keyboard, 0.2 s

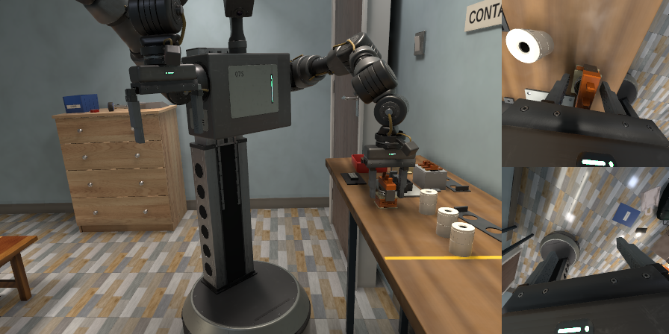R -157 96 630, 0 100 0, -78 0 -63, 110. L 327 305 797, 0 100 0, -100 0 10, 57. Base. Camera 1160, -1 27 96, 100 5 0

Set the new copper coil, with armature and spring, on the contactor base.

L> f2 w1
